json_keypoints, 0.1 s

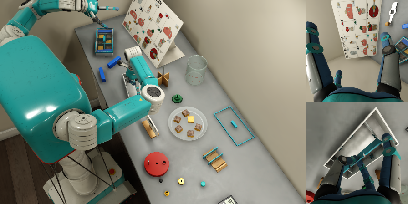R 448 2 57, 0 0 -100, 91 -41 0, 0, tips 0 -6 122, 75 0 122, 0 5 123, -75 0 122. L 489 262 329, 81 -12 -57, -53 -56 -64, 126, tips 0 73 123, 96 0 108, 0 -73 123, -96 0 108. Base. Camera -82 -775 1272, 36 43 -83, 77 -63 1
{"right": {"points": [448.3, 1.9, 176.8, 439.0, 6.3, 56.8, 457.3, -1.9, 56.7], "thumb": [0.0, -6.0, 122.3], "index": [75.4, 0.0, 122.0], "middle": [0.0, 5.1, 123.0], "ring": [-75.4, 0.0, 122.0]}, "left": {"points": [391.9, 276.0, 397.2, 450.5, 220.7, 282.1, 528.1, 302.5, 375.0], "thumb": [0.0, 72.6, 123.2], "index": [96.0, 0.0, 108.2], "middle": [0.0, -72.8, 123.1], "ring": [-96.0, 0.0, 108.2]}, "base": [0.0, 0.0, 0.000]}

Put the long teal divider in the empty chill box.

{"right": {"points": [447.6, 2.1, 173.5, 438.5, 6.6, 53.5, 456.7, -1.6, 53.5], "thumb": [0.0, 4.7, 115.6], "index": [75.8, 0.0, 121.6], "middle": [0.0, -11.1, 112.9], "ring": [-75.8, 0.0, 121.6]}, "left": {"points": [392.0, 276.1, 397.2, 450.5, 220.8, 282.1, 528.2, 302.6, 375.0], "thumb": [0.0, 72.7, 123.1], "index": [96.6, 0.0, 107.9], "ring": [-96.6, 0.0, 107.9]}, "base": [-0.1, 0.0, 0.000]}
